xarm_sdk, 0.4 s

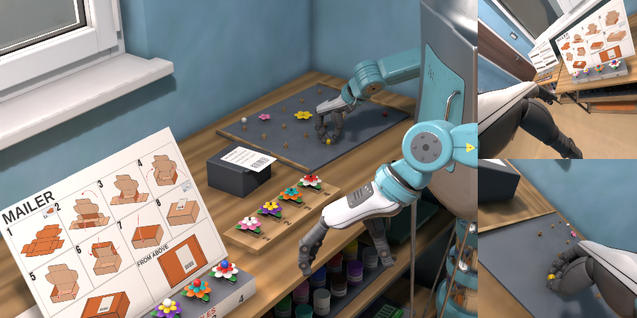R 222 -492 23, 0 0 -100, 67 -74 0, 7, tips 15 34 124, 24 57 126, 7 55 125. L 408 387 294, 0 1 -100, -99 12 0, 96, tips 15 12 123, 21 -106 124, 4 -106 125. Base. Camera 654 1257 971, -9 -87 -49, -99 13 -4
right.set_servo_cartesian([222.1, -491.8, 23.4, -179.9, 0.0, 42.0])
right.set_gripper_position(60)
right.move_thumb(15.4, 34.4, 124.2)
right.move_index(24.1, 57.1, 125.5)
right.move_middle(6.6, 55.3, 125.5)
left.set_servo_cartesian([408.4, 387.4, 293.5, -180.0, 0.3, -96.8])
left.set_gripper_position(850)
left.move_thumb(15.2, 12.0, 123.1)
left.move_index(21.2, -105.7, 124.2)
left.move_middle(4.1, -106.2, 125.3)
base.move(0.0, 0.0, 0.0)

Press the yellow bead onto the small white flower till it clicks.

right.set_servo_cartesian([233.9, -474.4, 50.3, -179.9, 0.0, 42.0])
right.set_gripper_position(0)
right.move_thumb(16.1, 40.7, 122.5)
right.move_index(23.6, 53.8, 124.6)
right.move_middle(6.4, 52.3, 124.4)
left.set_servo_cartesian([408.5, 387.3, 293.5, -180.0, 0.3, -96.8])
base.move(0.1, 0.1, 0.0)
